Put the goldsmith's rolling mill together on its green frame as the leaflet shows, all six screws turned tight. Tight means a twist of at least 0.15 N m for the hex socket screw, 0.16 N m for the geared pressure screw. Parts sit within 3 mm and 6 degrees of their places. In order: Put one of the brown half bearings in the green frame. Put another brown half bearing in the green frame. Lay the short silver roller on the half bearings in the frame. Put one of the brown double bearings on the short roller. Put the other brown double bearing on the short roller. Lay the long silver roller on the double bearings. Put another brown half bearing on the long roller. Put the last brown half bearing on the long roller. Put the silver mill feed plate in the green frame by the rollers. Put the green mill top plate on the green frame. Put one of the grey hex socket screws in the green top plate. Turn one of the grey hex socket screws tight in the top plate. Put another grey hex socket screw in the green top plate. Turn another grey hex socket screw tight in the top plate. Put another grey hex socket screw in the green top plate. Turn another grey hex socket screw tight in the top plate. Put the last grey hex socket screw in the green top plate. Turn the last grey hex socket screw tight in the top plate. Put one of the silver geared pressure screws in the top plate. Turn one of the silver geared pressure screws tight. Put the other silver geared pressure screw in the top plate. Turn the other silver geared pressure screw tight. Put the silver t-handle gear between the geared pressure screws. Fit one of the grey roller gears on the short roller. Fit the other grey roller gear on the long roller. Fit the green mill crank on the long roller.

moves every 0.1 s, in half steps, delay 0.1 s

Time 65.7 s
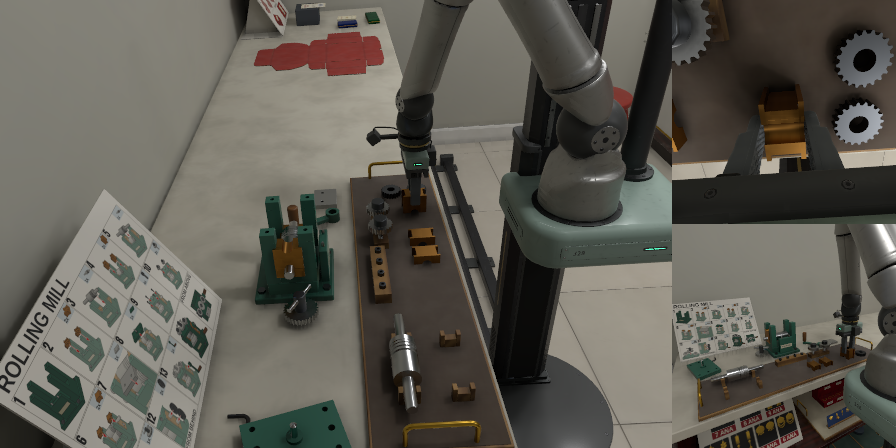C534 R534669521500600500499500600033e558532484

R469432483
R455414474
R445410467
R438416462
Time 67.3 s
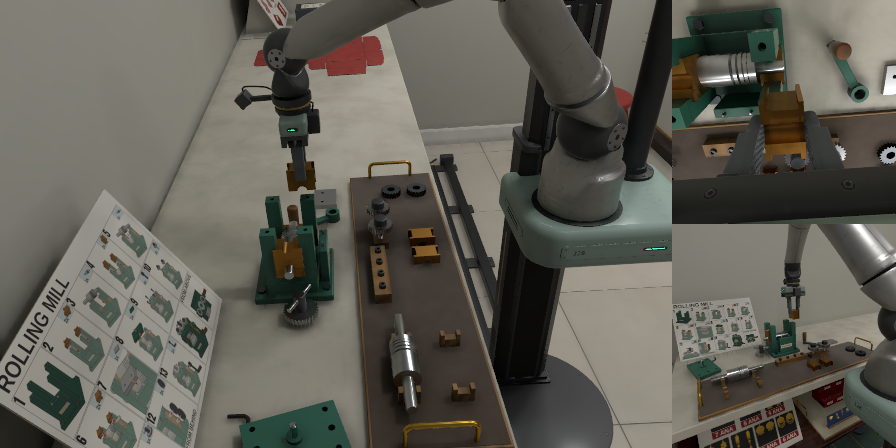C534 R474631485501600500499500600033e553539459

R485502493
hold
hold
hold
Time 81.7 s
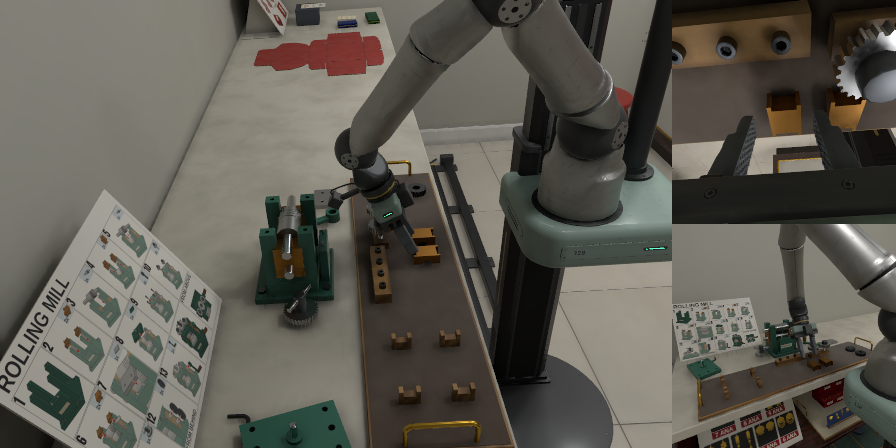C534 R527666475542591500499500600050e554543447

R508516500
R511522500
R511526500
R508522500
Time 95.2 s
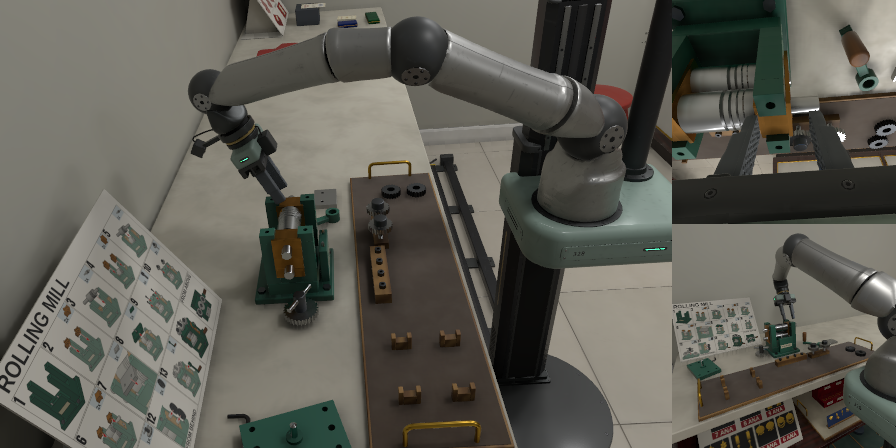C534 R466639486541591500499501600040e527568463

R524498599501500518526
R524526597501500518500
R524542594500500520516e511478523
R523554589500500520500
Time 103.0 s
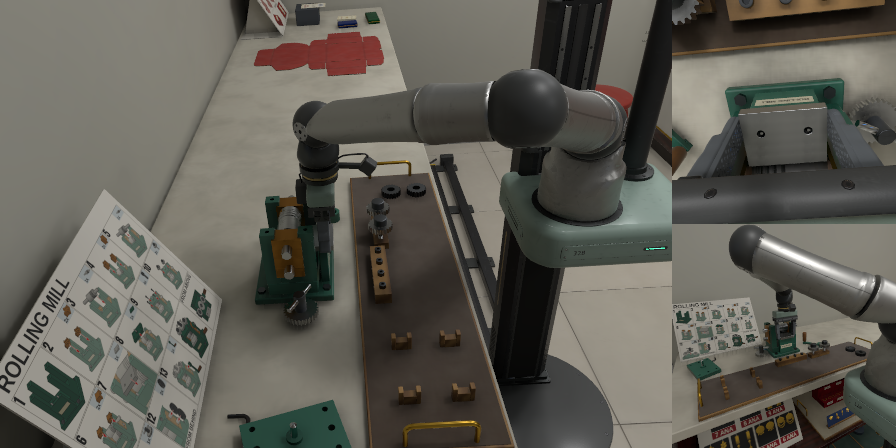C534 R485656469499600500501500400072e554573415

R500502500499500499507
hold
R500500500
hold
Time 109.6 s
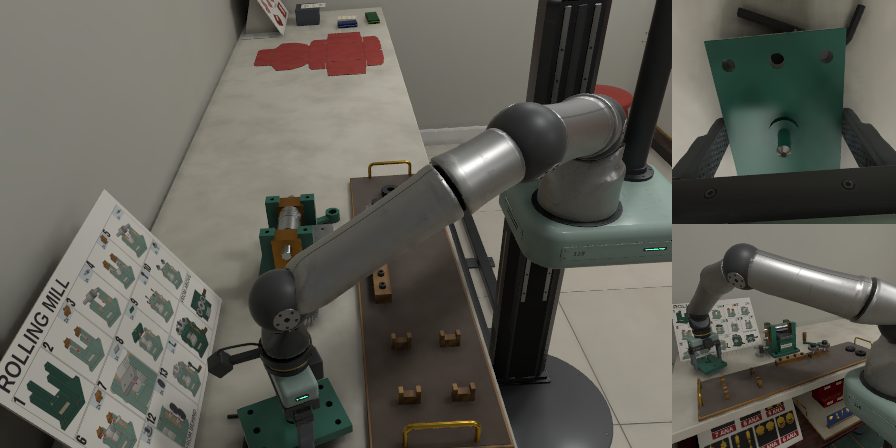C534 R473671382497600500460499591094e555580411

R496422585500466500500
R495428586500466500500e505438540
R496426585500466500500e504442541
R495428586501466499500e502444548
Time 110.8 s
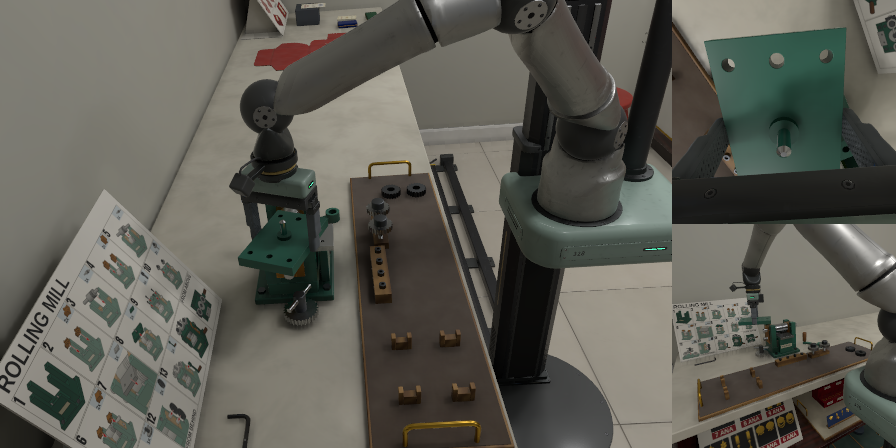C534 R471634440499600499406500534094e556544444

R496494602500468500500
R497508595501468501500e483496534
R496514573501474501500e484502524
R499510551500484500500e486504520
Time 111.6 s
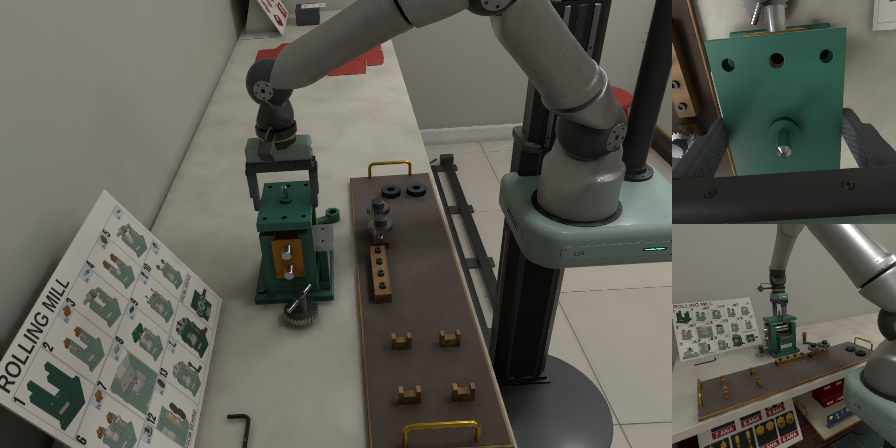C534 R469637469500600499400500500094e551542456

R501494501
R500500500
R501502499
R501500499
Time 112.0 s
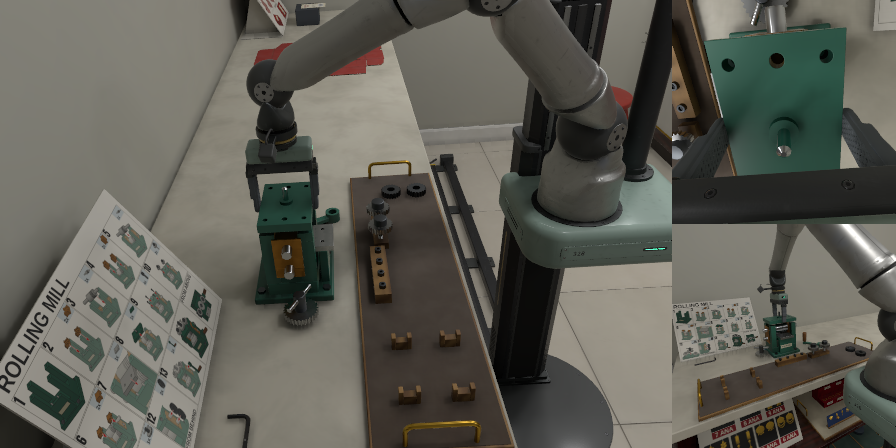C534 R469638469500600499400500500094e551542456

R501496501
R500496500
hold
hold
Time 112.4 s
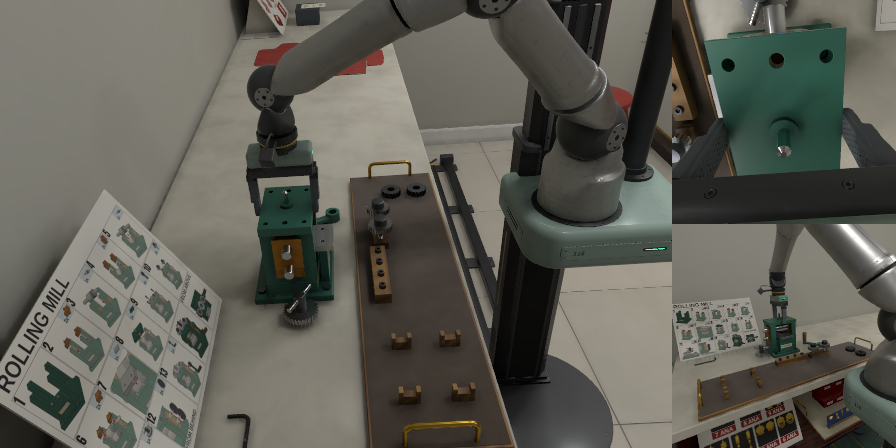C534 R469640469500600500400500500094e550543456

R501490501500500500500
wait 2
R500500500500500500510
R501500499500500500507
hold
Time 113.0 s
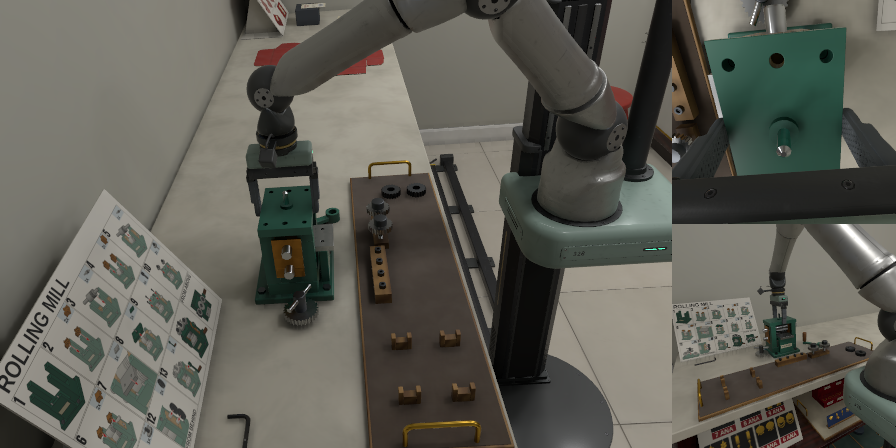C534 R469640469500600500400500500101e550543456

hold
hold
hold
hold
R500488500
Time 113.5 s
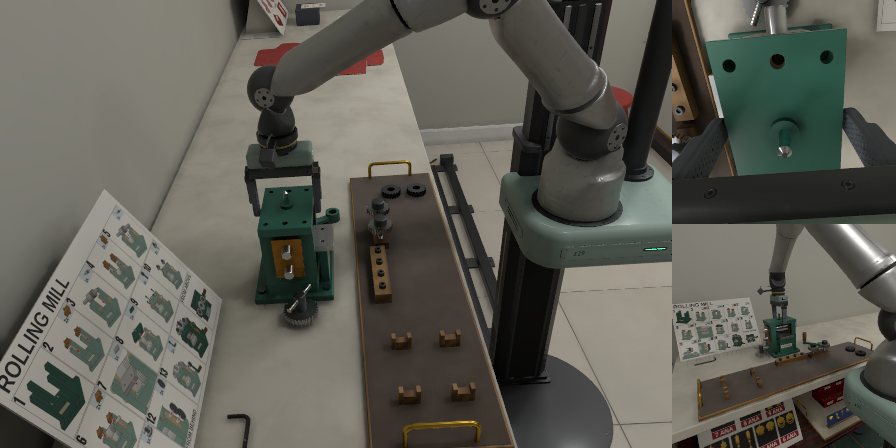C534 R469640469500600500400500500101e550543456

R500472500
R500454500
R506446497
R523450489
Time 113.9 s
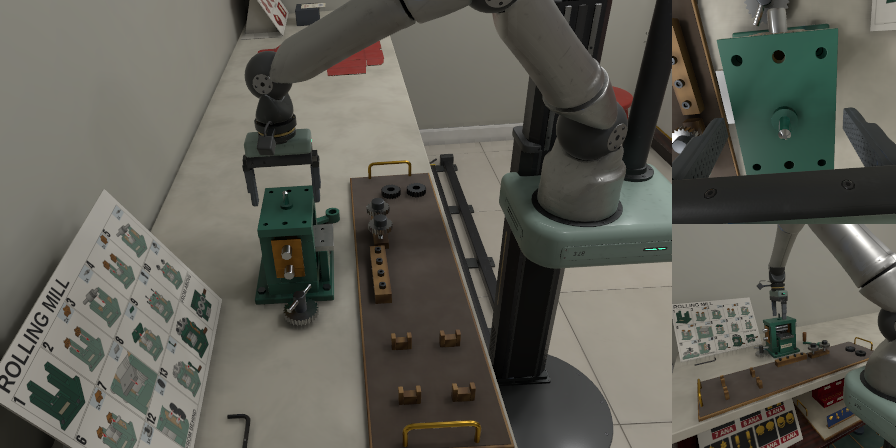C534 R469632469500600500400500500101e552541456

R546460478500500500486
R570474466
R587490457500498500474
R591512456
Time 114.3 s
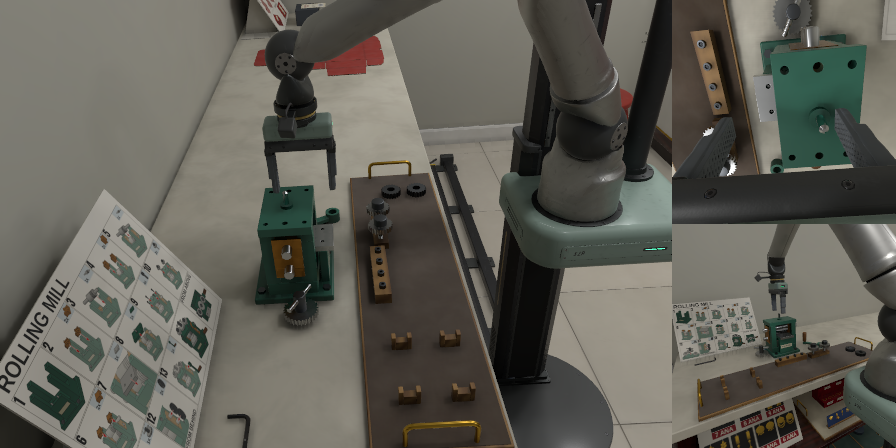C534 R481625463499600499400499500073e563533457

R585532459501500499476
R574554464
R563572470500500500489
R551586475
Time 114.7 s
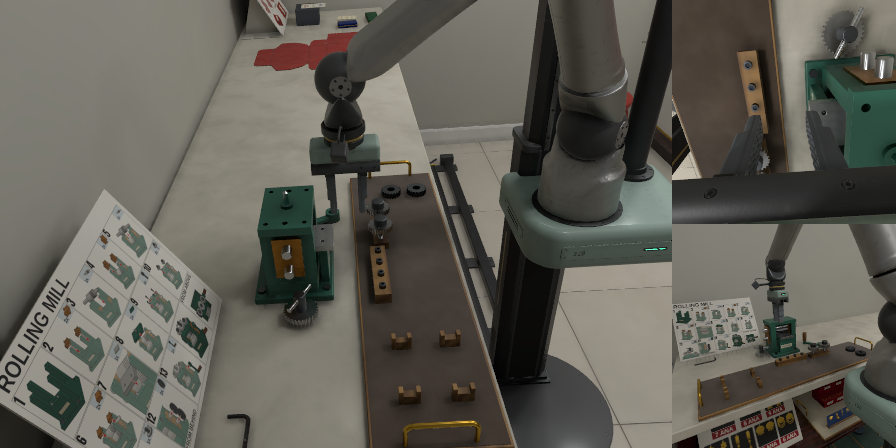C534 R499634454499600500400499499026e575527458

R543592478
R536596482
R531592486
R523574489e468526470
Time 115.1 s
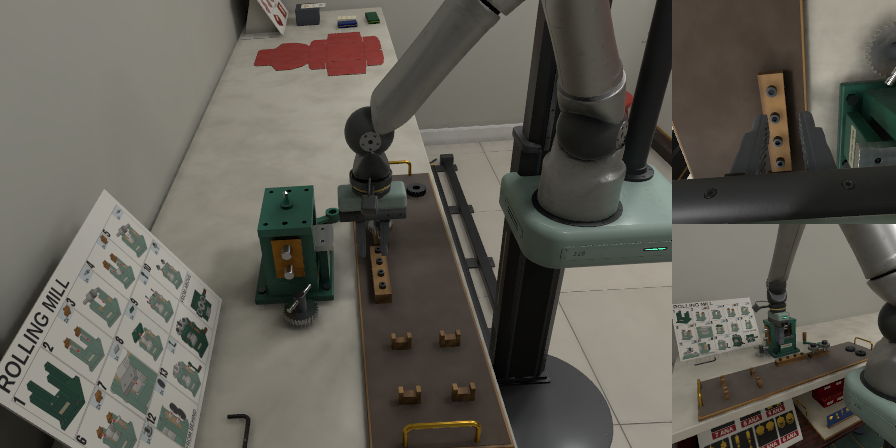C534 R508655450500600500400500499026e572530453

R514552495
R506526497
hold
R501500499
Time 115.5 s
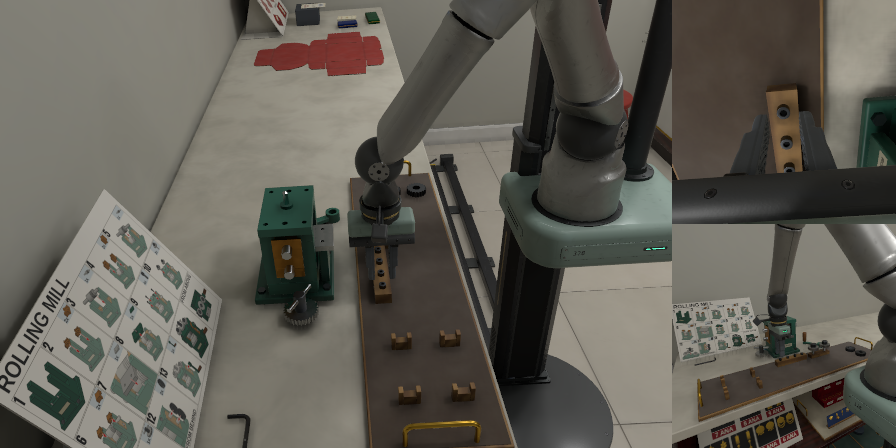C534 R510664449499600500400499499026e567534449

hold
R500502500
R500514500
R500526500
R500528500
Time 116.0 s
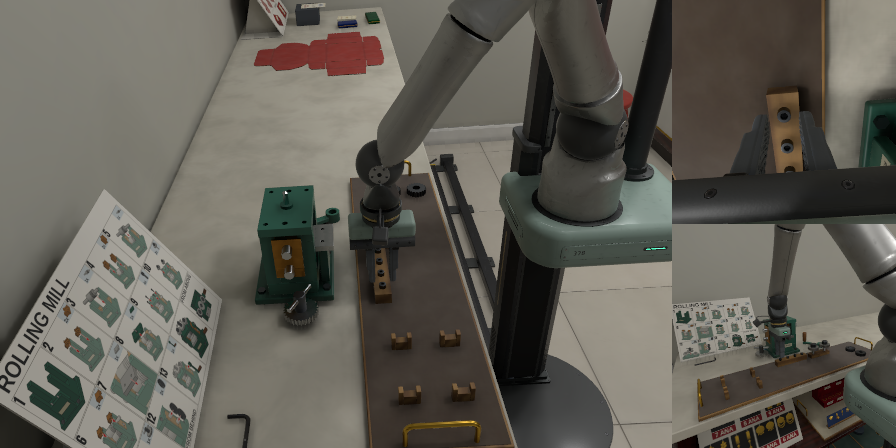C534 R511666448499600500400499499026e566535448

R500520500
R500512500
R500504500
hold
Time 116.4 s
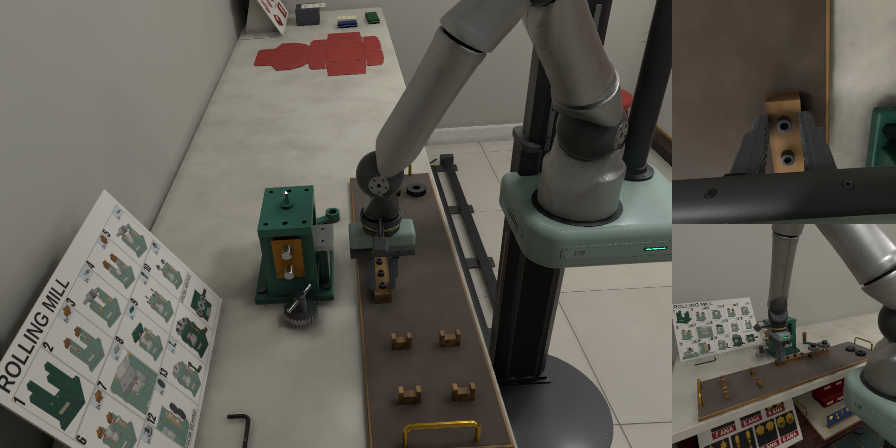C534 R511670448500600500400500499026e563537447

hold
R500500500501500499474
hold
hold
hold
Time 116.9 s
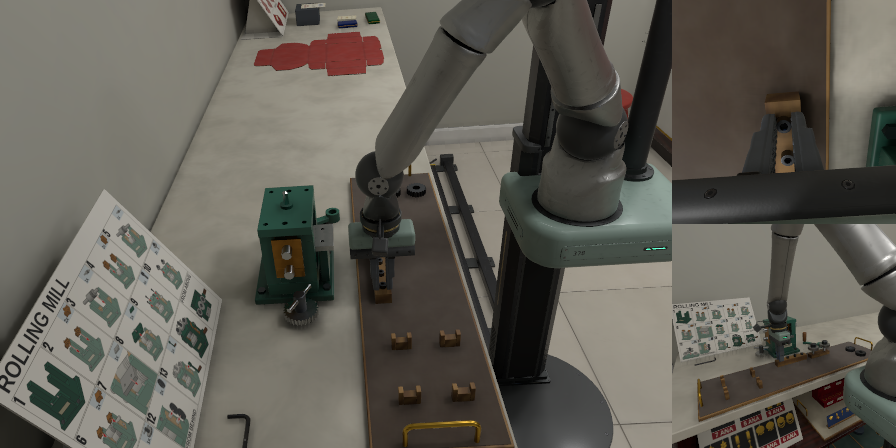C534 R511670448500600500400500499012e563538447

R500498500
R500490500
R500480500
R499468501500498500500
R496458501500496500500
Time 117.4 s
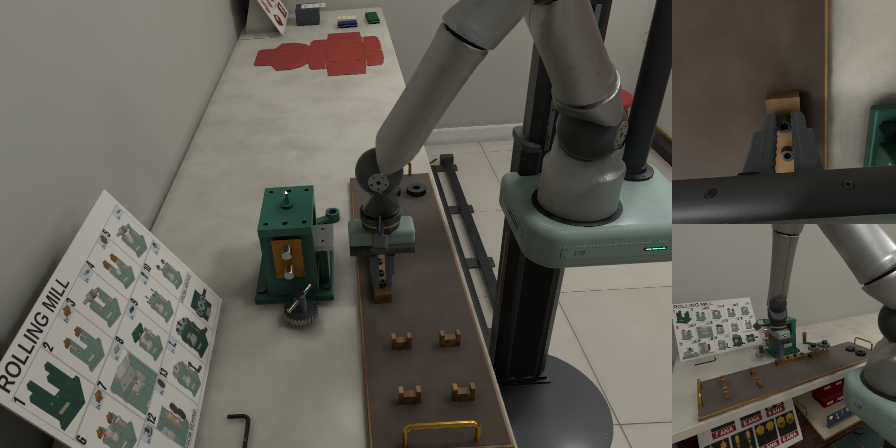C534 R511668448500600500400500499012e564536447

R486446503500486500500
R474440505500476500500
R466436505500470500500
R462434507500466500500
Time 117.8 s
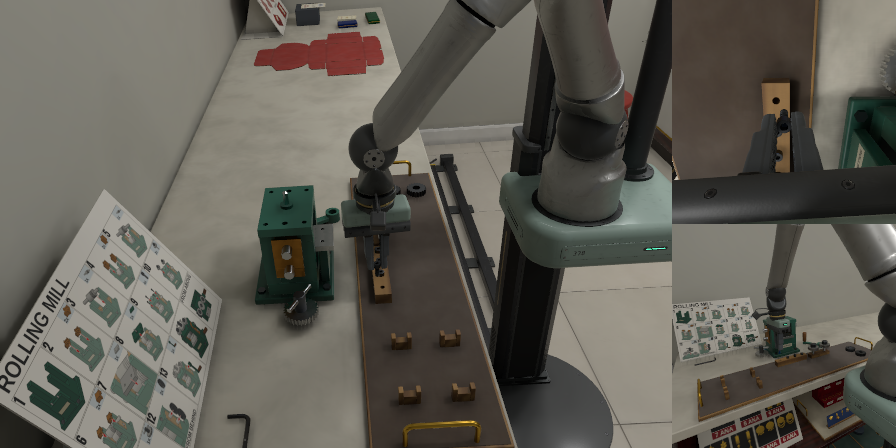C534 R508657449500600500401500489012e569532452

R462434509500466500500
R462436509500466500500
R460436508500464500500
R456438506500464500500
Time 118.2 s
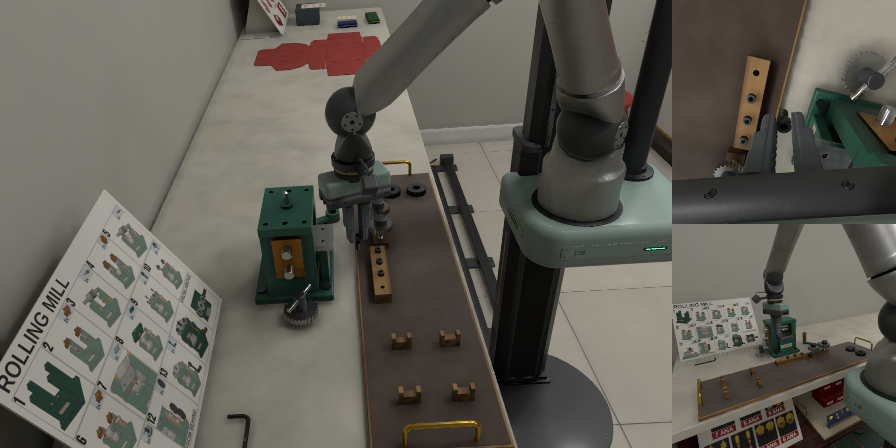C534 R500644451500600500406500467012e571529457

R453440509500466500500
R449448511500466500500
R443464511500464500500
R439482512500466500500
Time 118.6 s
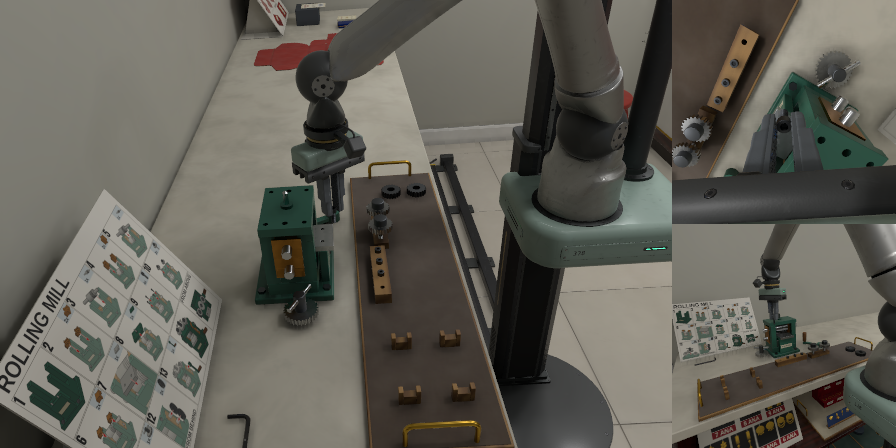C534 R491630453500600500418500443012e569529460

R450500509500474500500e462522492
R465510507499482501500e472518491
R483510503
R494504503500498500500
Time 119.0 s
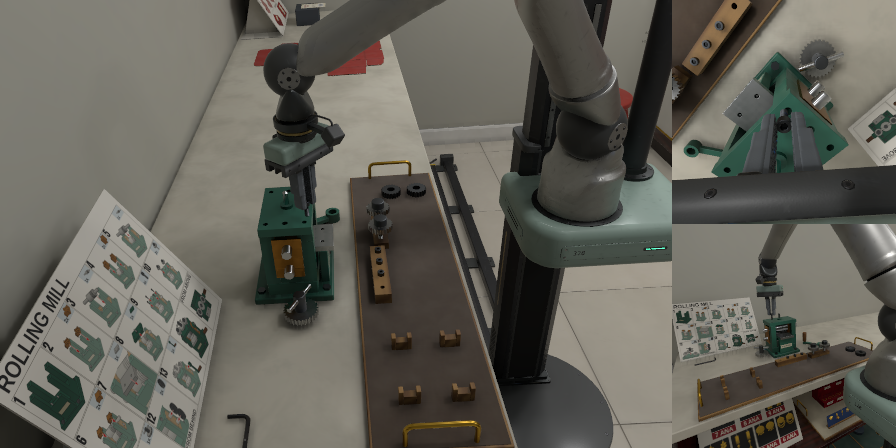C534 R478628455500600500434500425012e561533459

hold
hold
R501506499
R500512500
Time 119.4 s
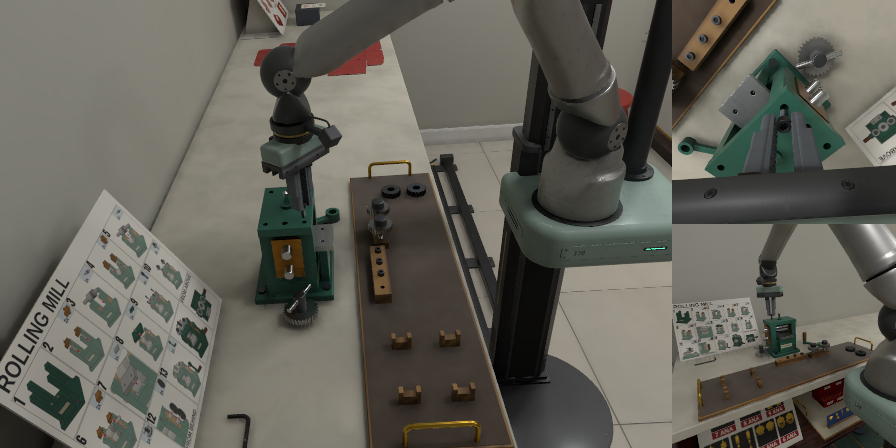C534 R478628455500600500435500424012e561534459

R500514500
R500512500
R500512500
R500514500
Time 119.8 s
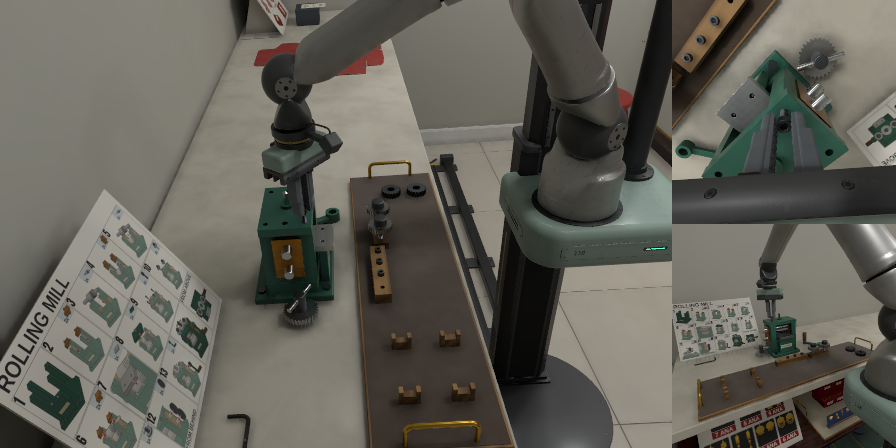C534 R478631455500600500435500424012e560535459

R500516500
R500516500
R500512500
R500508500
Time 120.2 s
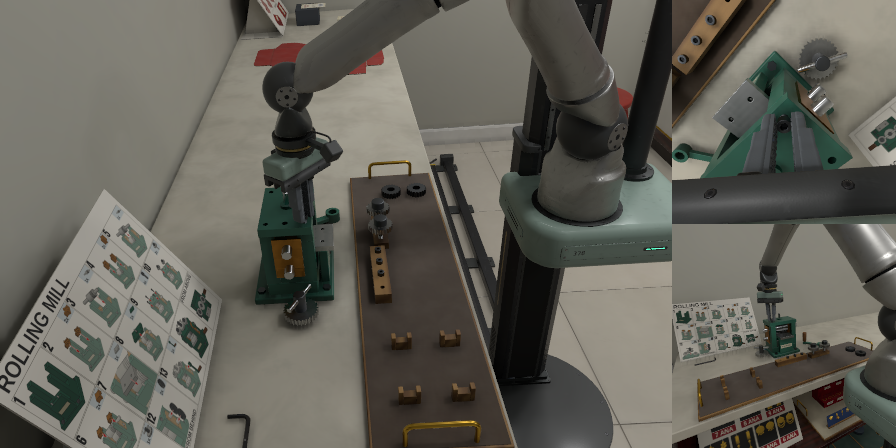C534 R478635455500600500435500424012e559535458

hold
hold
R501502501500546500500
R501502501500592500500
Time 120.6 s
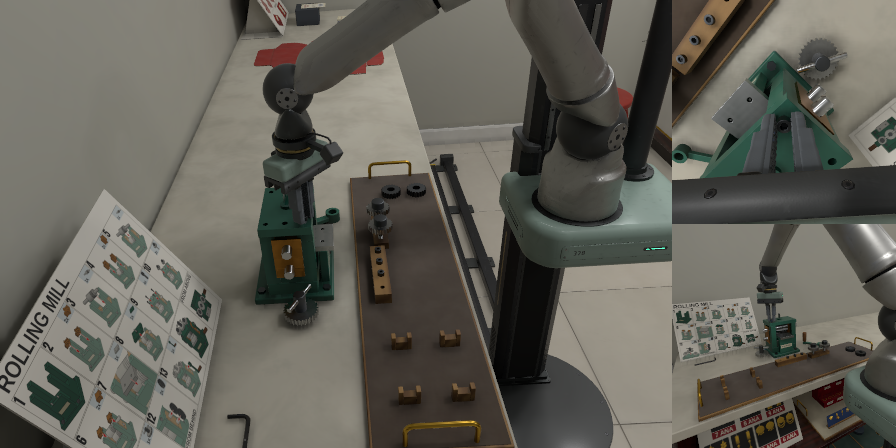C534 R478635455500600500431500427012e558536458

R501502501500608500500
R501502501500610500500
R501502501501612499500
R501502501501612499500e503516460
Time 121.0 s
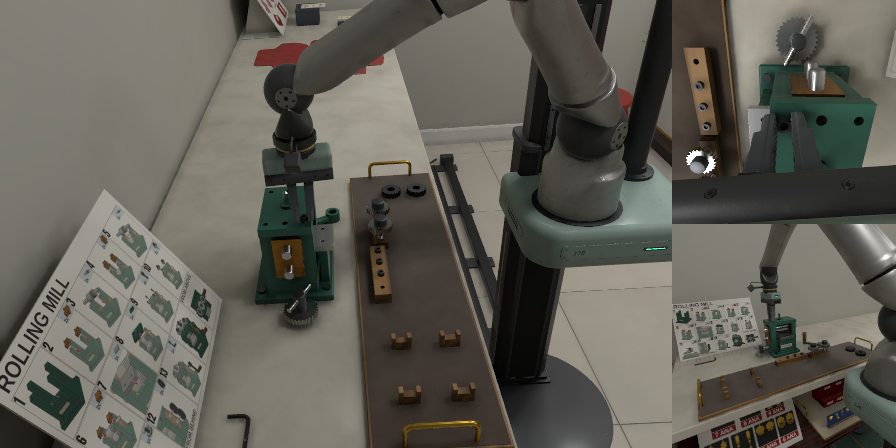C534 R478635455499600500400499500012e559537453

R500502500500610500500
R500502500500610500500
R501502501499610499500
R501502501500610497500
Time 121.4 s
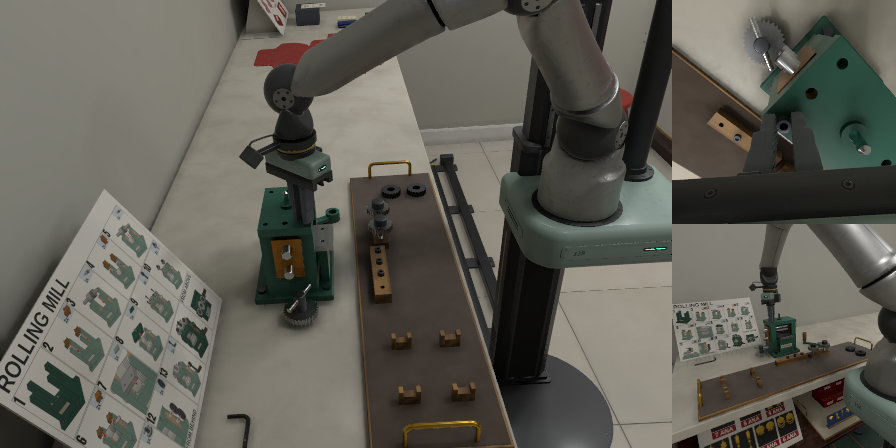C534 R478635455499600500433500574012e560540446

R501502501501610499500e501524458
R500502500501610499500
R500502500500610500500
R500502500500610500500e502526459
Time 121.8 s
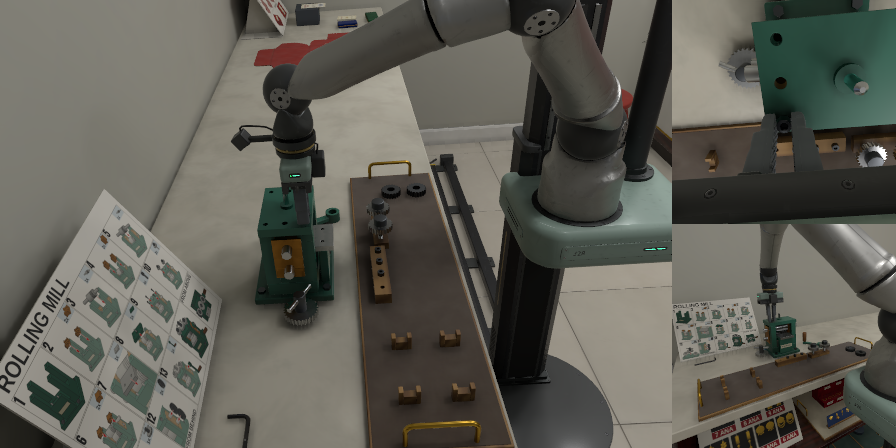C534 R478635455500600500510500599012e560544438

R501502501500610500500
R501502501501610499500
R501502501501608499500
R500502500500608500500e498538463
